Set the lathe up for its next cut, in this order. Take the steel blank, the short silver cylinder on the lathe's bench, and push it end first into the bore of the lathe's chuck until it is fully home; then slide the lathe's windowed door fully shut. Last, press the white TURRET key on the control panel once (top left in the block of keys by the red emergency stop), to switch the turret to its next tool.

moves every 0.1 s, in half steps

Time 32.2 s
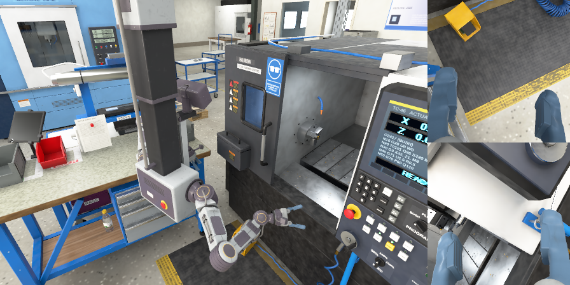C528 R597698451600497502503562422072e505698399 L473713570551586492491496401072e391645587

R534484642480474495500
R532484642480474495500
R528484643478474495500
R522484643478474495500
R516484645478476495500
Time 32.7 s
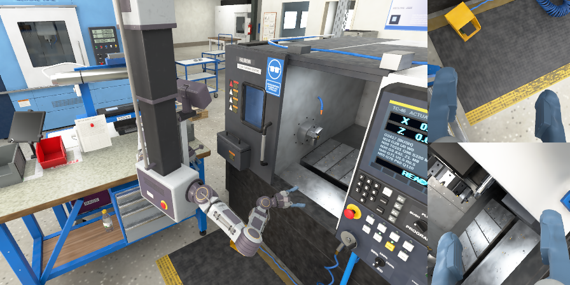C528 R602695481598495521521549415072e530692410 L473713570551586492491496401072e391645587

R508484646478476495500
R500484646480476495500
R492484645480476497500
R484484645480476497500
R476484644480476497500
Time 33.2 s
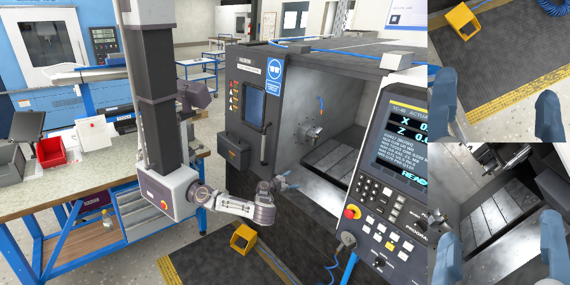C528 R602691511593495537536535414072e547675430 L473713570551586492491496401072e391645587

R468484642480476497500
R459484638480476497500
R451484635480476497500
R445484633482478497500
R441482631482478497500
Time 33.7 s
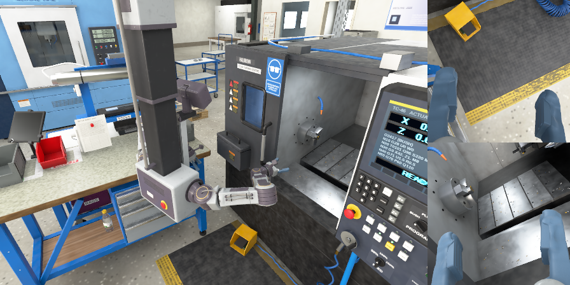C528 R593688540585498552551522417072e551666448 L473713570551586492491496401072e391645587

R439482632482478497500
R437484630482478499500
R437484628482478499500
R437484628482480499500
R437484628482480497500
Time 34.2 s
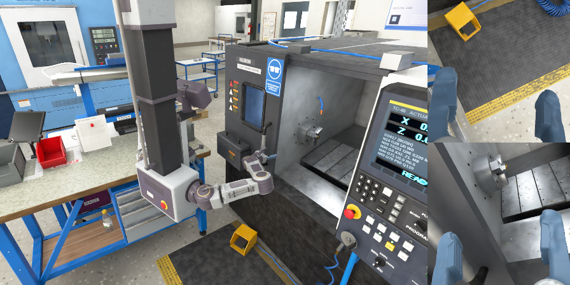C528 R580684567577504564563510423072e552667468 L473713570551586492491496401072e391645587

R437484628482480497500
R441484621484480499500
R448488603486482499500
R458490580488486499500
R475494549
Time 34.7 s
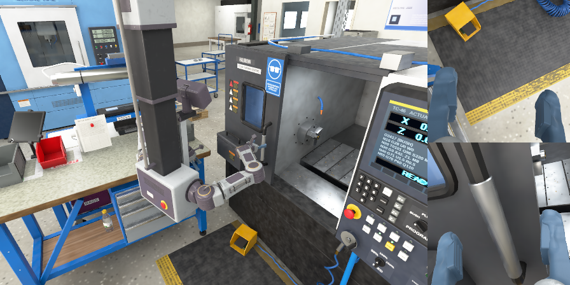C528 R568681589569509572572501431072e546667488 L473713570551586492491496401072e391645587

hold
hold
hold
hold
hold
R515502515500498500488
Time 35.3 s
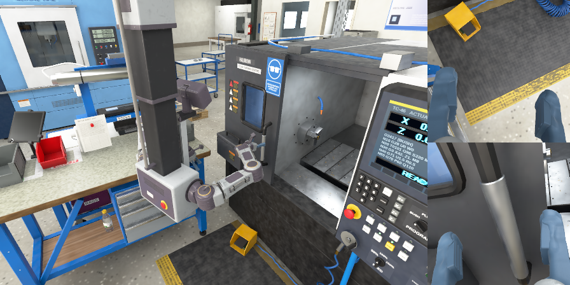C528 R567681591568510573573500432072e545667490 L473713570551586492491496401072e391645587

R532506530500498500474
R547508548
R555508553
R553508551500500500500
R546506544
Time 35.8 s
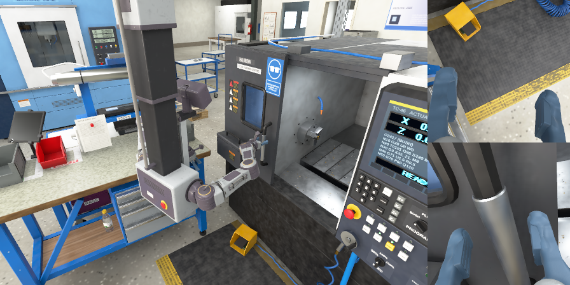C528 R576682600568510573573500432048e540669498 L473713570551586492491496401072e391645587

R530504528
R515502513500500500500
hold
R502500500500500500460
R500500500500500500460
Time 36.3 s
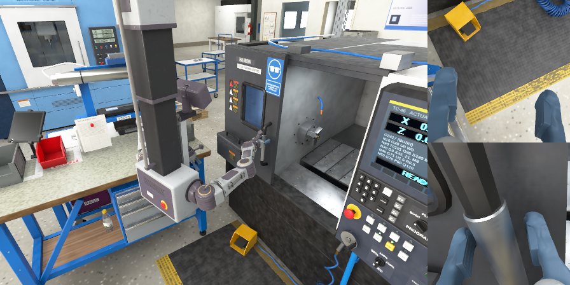C528 R580683603567511573573500432045e537670502 L473713570551586492491496401072e391645587

R500500500500500500460
R500500500500500500461
hold
hold
hold
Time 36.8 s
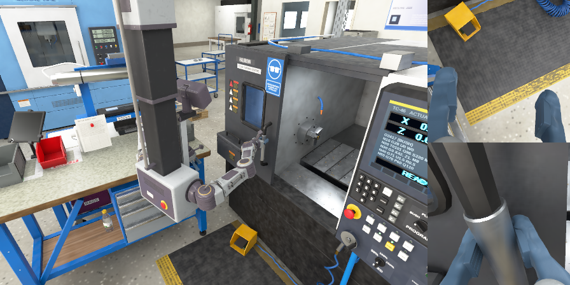C528 R580683604567511573573500432023e537670502 L473713570551586492491496401072e391645587

hold
R502500498
R513500479
R526500457
R546500423
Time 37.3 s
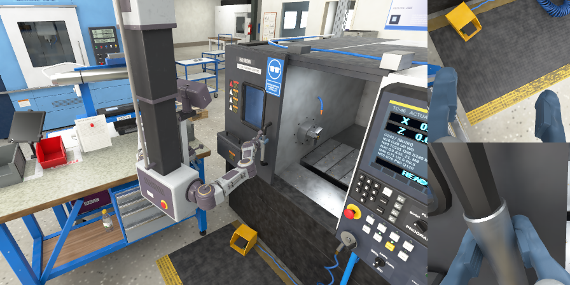C528 R580683603567511573574500433023e539670500 L473713571551586492491496401072e391645587

R566500390
R581500367
R586500357e552484381
R585500361
R581500369
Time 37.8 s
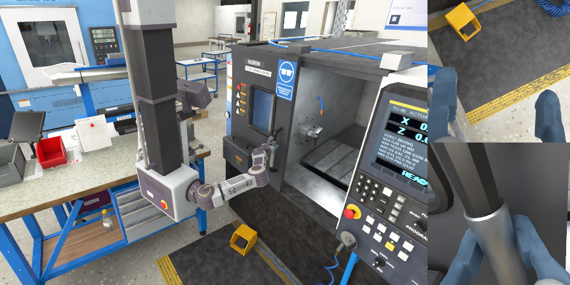C528 R593683581566510574575500434023e550667478 L473713570551586491490496401072e391645587

R577500374
R577500376
R579500372
R581502367
R583502365
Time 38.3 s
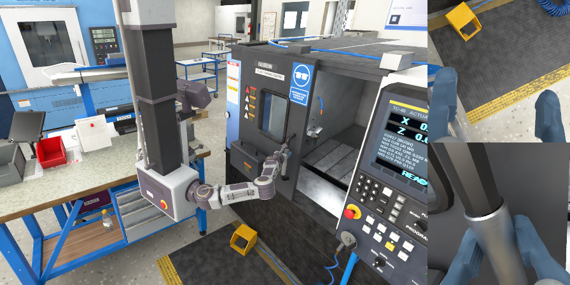C528 R607683559565510575575500434023e553668458 L473713571551586492491496401072e391645587

R583502363
R583502365
R583502365
R583502365
R583502365
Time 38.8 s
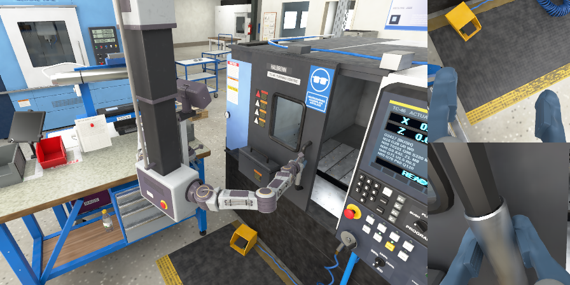C528 R621683535565510575575500434023e551671442 L473713570551586492491496401072e391645587

R583502365
R583502363
R583502365
R579502370
R570502386
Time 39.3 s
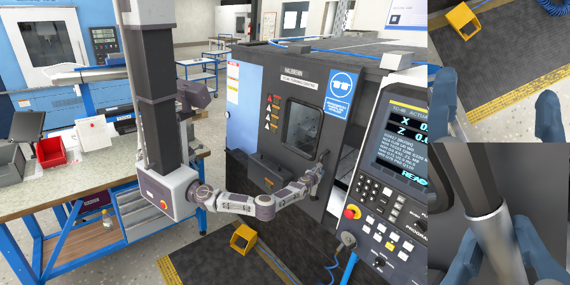C528 R635683511565510575576500434023e549674435 L473713570551586492491496401072e391645587

R555502409
R537502440
R520502467
hold
hold
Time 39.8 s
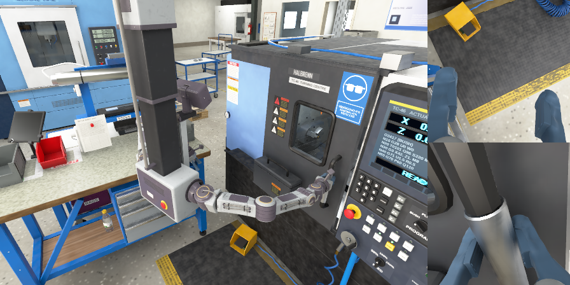C528 R642683500566510574574500433023e549674435 L473713570551586492491496401072e391645587

hold
hold
R506502492
R507502490
R509502485
R511502481
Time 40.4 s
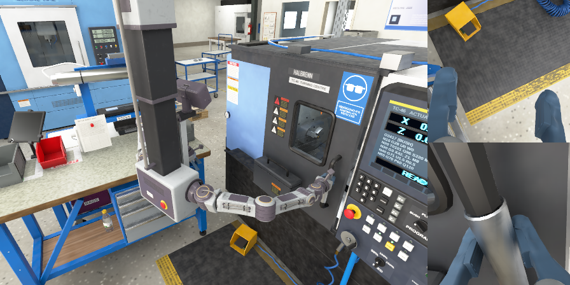C528 R642683500566510574574500433023e549674435 L473713570551586492491496401072e391645587

R515502477
R517502473
R517502473
R515502477
R513502477
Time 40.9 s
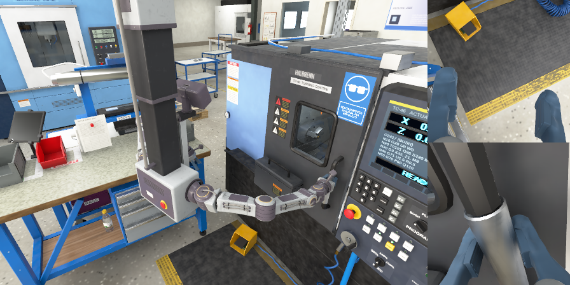C528 R644683498566510574575500433023e549674436 L473713570551586492491496401072e391645587

R517502473500504500531
hold
R504498496500500500500
hold
hold
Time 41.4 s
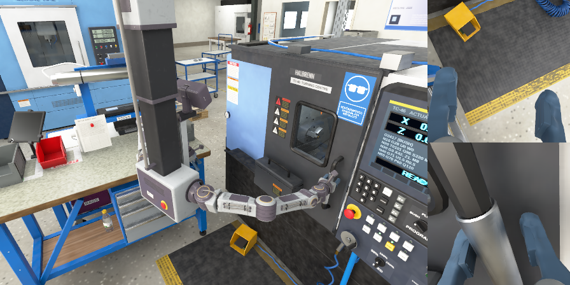C528 R645682496567510574574500433042e549674436 L473713569551586491490496401072e391645587

hold
R498500502
hold
hold
R487498487
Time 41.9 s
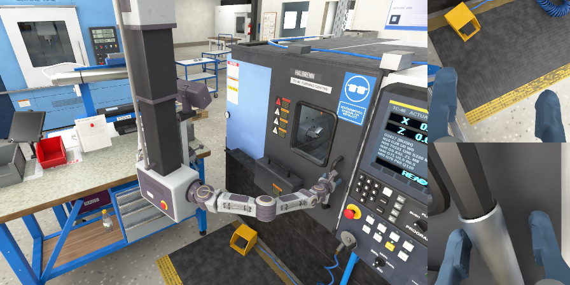C528 R644682496566510574575500433054e549674436 L473713570551586492491496401072e391645587

R470496470
R449492441
R432490420500502500460
R421486406500506500460
R418484398500508500460
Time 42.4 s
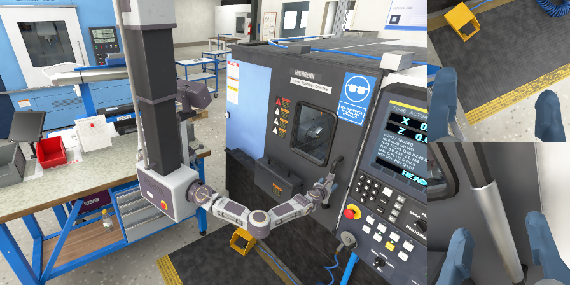C528 R633680482569510572572500431045e540680420 L473713570551586491491496401072e391645587

R422482392498512500460
R426482386498516500460
R428480384498520500500
R427480382500522498500e421550454
R429480382500522498500
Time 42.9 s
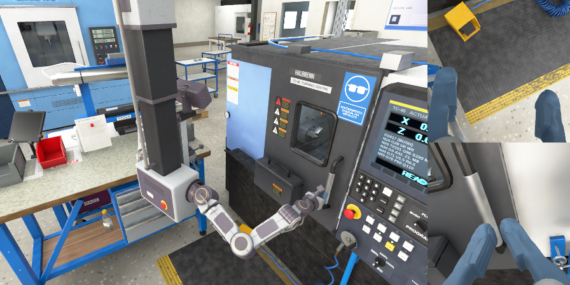C528 R617676459578510562563500422000e525694407 L473713570551586491491496401072e391645587

R429480382500522500500
R437478377500522500500
R447478373500524500500
R473478369500526500500
R501480366500528500500
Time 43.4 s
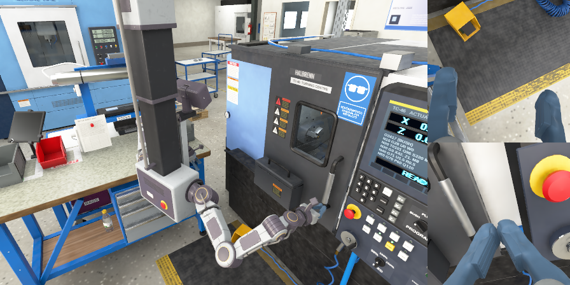C528 R607672433587509548548500412000e511699401 L473713570551586491491496401072e391645587

R533482370500528500500
R559484377500528500500
R579486398500526500500
R592488421500524500500
R594492453500520500500
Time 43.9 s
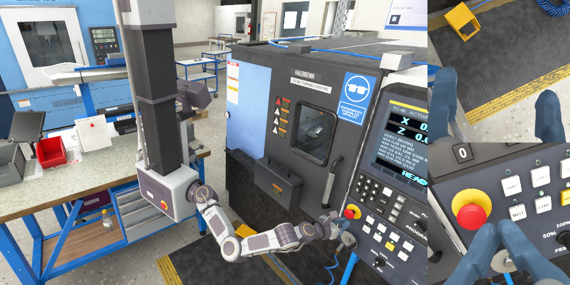C528 R621669411594509533533500406000e516692401 L473713570551586491491496401072e391645587

R591494481
R580498504500510498500
R571498518
R551500517
R529498512
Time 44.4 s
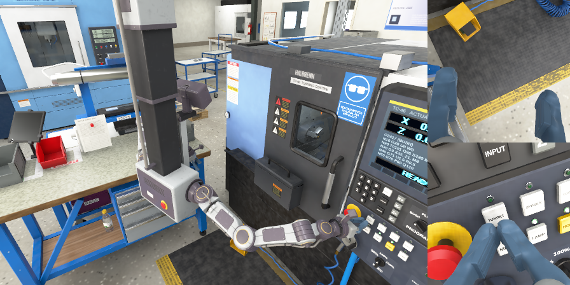C528 R636668412596508528528500404000e528684407 L473713570551586492491496401072e391645587

hold
hold
hold
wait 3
R502502502
R508502504
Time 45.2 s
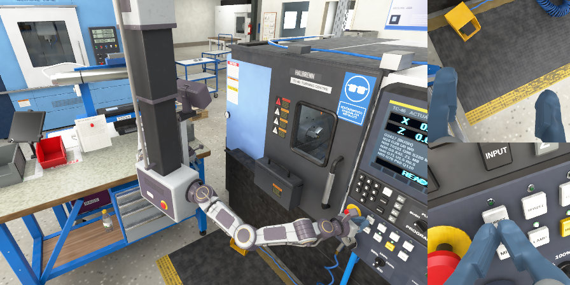C528 R636668412596508527528500404000e529684408 L473713570551586492491496401072e391645587

R512504503
R512504505
R512506505
R512504505
R514504505
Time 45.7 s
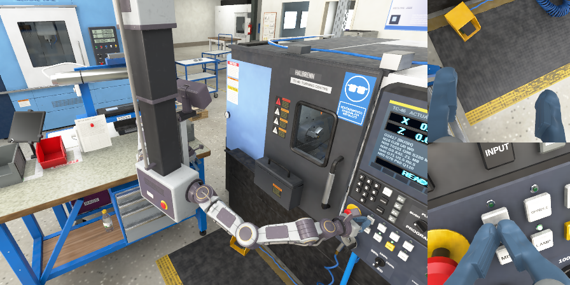C528 R639669413596508528528500404000e530683409 L473713570551586492491496401072e391645587

R514502507
R514502507
R512500505
R512500507
R514500507
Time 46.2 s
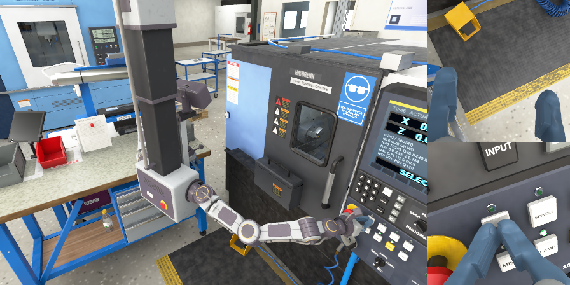C528 R641669415596508528528500404000e532682411 L473713570551586492491496401072e391645587

R519500509
R502498500
hold
hold
R502498502
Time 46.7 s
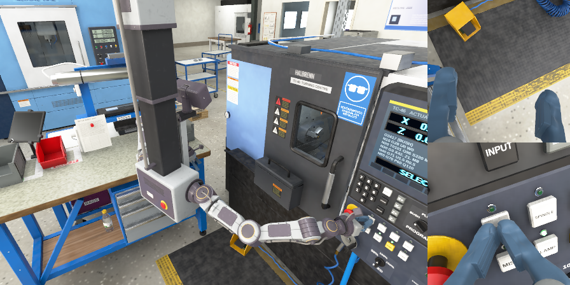C528 R641669415596508528528500404000e532682411 L473713570551586492491496401072e391645587

hold
hold
R467498486
R430498468500500500540
R398500458500500500540
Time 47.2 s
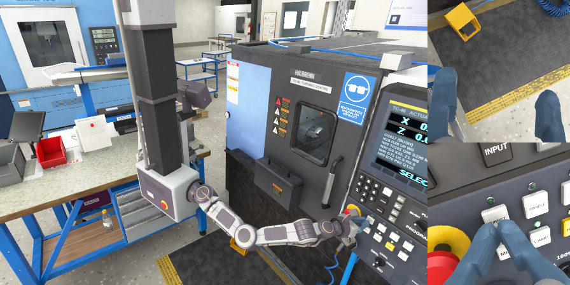C528 R635669412596508527527500404000e529684408 L473713570551586492491496401072e391645587

R383504456500500500540
R384506466500498500540
R389506476500498502540
R405506485498498502540
R423506490500500500540
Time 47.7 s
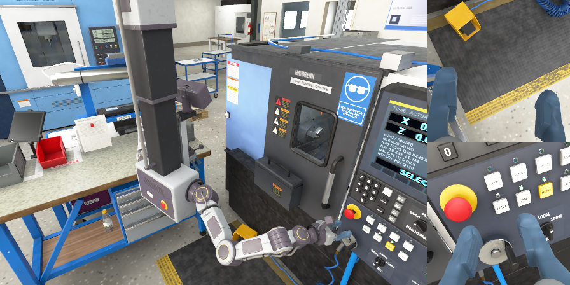C528 R612670405596509527527500404038e512695400 L473713570551586492491496401072e391645587

R454504495500500500538
hold
R492500498
hold
hold
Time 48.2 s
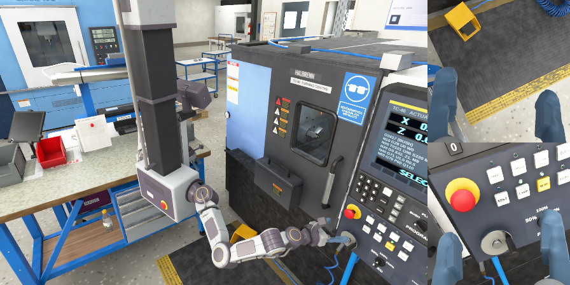C528 R608670405596509527527500404072e507698399 L473713570551586492491496401072e391645587

hold
hold
hold
hold
R500500498
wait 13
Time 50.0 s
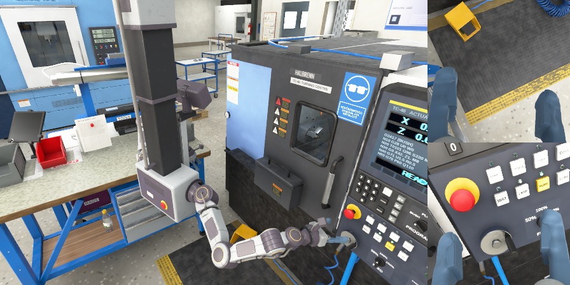C528 R608670405596509527527500404072e507697399 L473713570551586492491496401072e391645587

hold
hold
hold
hold
hold
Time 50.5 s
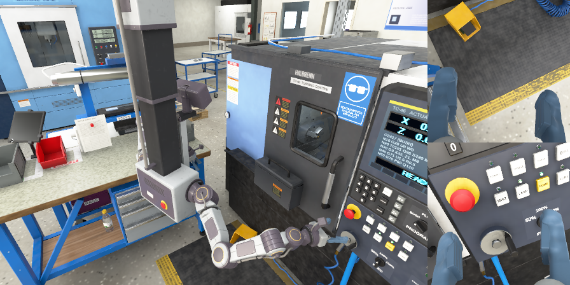C528 R608670405596509527527500404072e507697399 L473713570551586492491496401072e391645587

done
